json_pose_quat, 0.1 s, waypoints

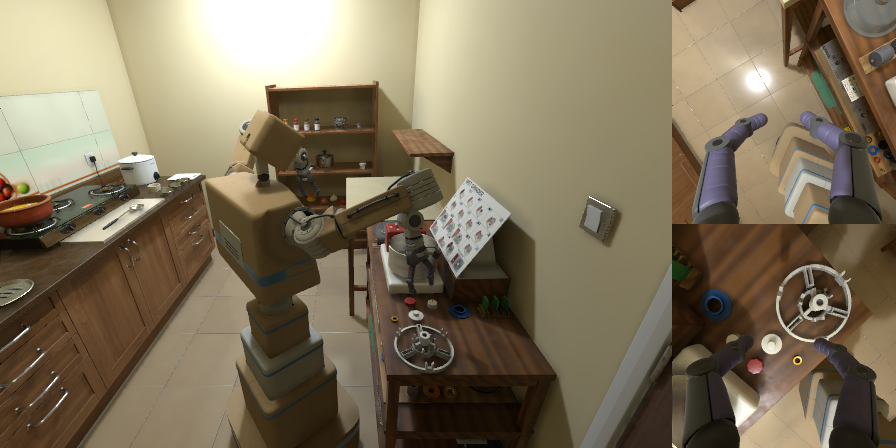R 363 -392 172, 2 -30 -95, -100 -8 0, 72, tips 0 -44 146, 0 44 146. L 401 338 282, 31 14 -94, 42 -91 0, 38, tips 0 27 146, 0 -27 146. Base. Camera -362 -916 822, 53 73 -43, 80 -60 -4
{"right": {"position": [0.363, -0.392, 0.172], "rotation": [0.104, 0.726, -0.671, 0.111], "gripper": 0.072, "thumb": [0.000, -0.044, 0.146], "index": [0.000, 0.044, 0.146]}, "left": {"position": [0.401, 0.338, 0.282], "rotation": [0.035, -0.962, -0.211, -0.169], "gripper": 0.038, "thumb": [0.000, 0.027, 0.146], "index": [0.000, -0.027, 0.146]}, "base": [0.000, 0.000, 0.000]}

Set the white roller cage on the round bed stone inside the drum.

{"right": {"position": [0.298, -0.461, 0.115], "rotation": [0.099, 0.641, -0.756, 0.085], "gripper": 0.073}, "left": {"position": [0.400, 0.337, 0.283], "rotation": [0.035, -0.962, -0.212, -0.170], "index": [0.000, -0.028, 0.146]}, "base": [0.000, 0.000, 0.001]}
